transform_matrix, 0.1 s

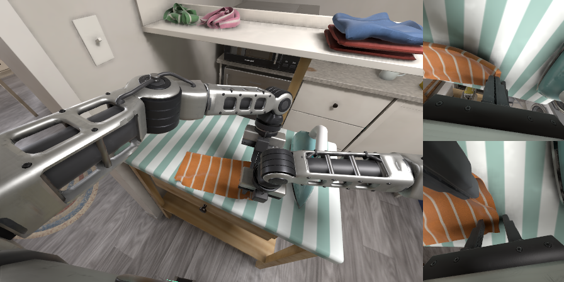R 341 -85 875, 16 4 -99, -12 -99 -6, 40. L 411 -83 925, -32 7 -95, -22 -98 0, 1. Base. Head 9 49. Camera 117 12 1355, 65 10 -75, 15 -99 0
right matrix: 0.981 -0.120 0.155 0.341 -0.127 -0.991 0.037 -0.085 0.149 -0.056 -0.987 0.875; gripper: 0.040
left matrix: 0.923 -0.215 -0.319 0.411 -0.204 -0.977 0.070 -0.083 -0.327 0.001 -0.945 0.925; gripper: 0.001
base: 0.000 0.000 0.000
head: 0.151 0.848

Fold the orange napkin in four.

right matrix: 0.981 -0.120 0.155 0.342 -0.127 -0.991 0.038 -0.084 0.149 -0.057 -0.987 0.872; gripper: 0.035
left matrix: 0.923 -0.214 -0.320 0.411 -0.203 -0.977 0.069 -0.082 -0.327 0.001 -0.945 0.925; gripper: 0.000
head: 0.152 0.846
